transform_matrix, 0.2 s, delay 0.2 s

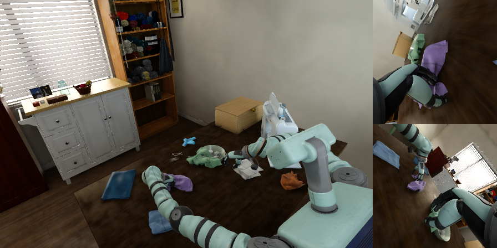R 564 -33 167, 28 1 -96, 82 51 24, 23, tips 12 21 104, 18 57 105, 4 57 105. L 767 234 14, 24 4 -97, -17 99 0, 39, tips 13 -13 104, 18 -65 105, 3 -65 105. Base. Camera -24 540 845, 76 -44 -47, -54 -84 -8
right matrix: -0.495 0.823 0.278 0.564 0.858 0.513 0.009 -0.033 -0.135 0.243 -0.961 0.167; gripper: 0.023; thumb: 0.012 0.021 0.104; index: 0.018 0.057 0.105; middle: 0.004 0.057 0.105
left matrix: -0.956 -0.172 0.236 0.767 -0.167 0.985 0.043 0.234 -0.240 0.002 -0.971 0.014; gripper: 0.039; thumb: 0.013 -0.013 0.104; index: 0.018 -0.065 0.105; middle: 0.003 -0.065 0.105
base: 0.000 0.000 0.000

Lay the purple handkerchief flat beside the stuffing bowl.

right index: 0.018 0.058 0.104
left matrix: -0.956 -0.172 0.236 0.766 -0.167 0.985 0.044 0.234 -0.240 0.002 -0.971 0.013; gripper: 0.031; thumb: 0.013 -0.018 0.104; index: 0.018 -0.061 0.105; middle: 0.003 -0.060 0.105
